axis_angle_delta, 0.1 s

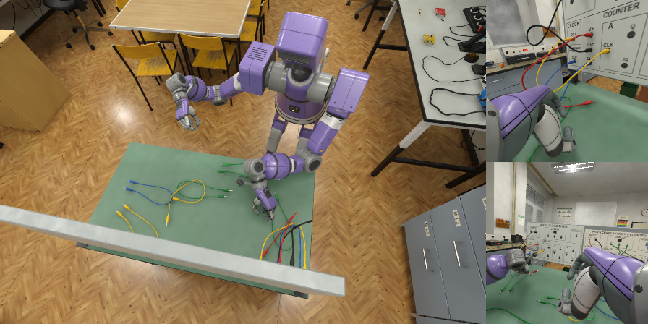R 374 -343 232, 22 62 -75, 88 20 42, 10, tips 18 30 106, 18 65 108, 6 44 74, -10 40 66. L 579 39 57, 49 -3 -87, -25 -96 -11, 10, tips 18 -29 106, 17 -65 108, 6 -43 74, -10 -40 66. Base. Camera 844 116 1018, -43 -23 -87, -40 91 -4

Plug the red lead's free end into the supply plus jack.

right position: 0.0 0.0 0.0; gripper: 0.9; thumb: 0.0 0.0 0.0; index: 0.0 0.0 0.0; middle: 0.0 0.0 0.0; ring: 0.0 0.0 0.0
left position: 3.2 1.9 -1.0; rotation: -0.65 -0.32 -0.69 0.3; thumb: 0.0 0.0 0.0; index: 0.0 0.0 0.0; middle: 0.0 0.0 0.0; ring: 0.0 0.0 -0.1
base: 0.0 0.0 0.0
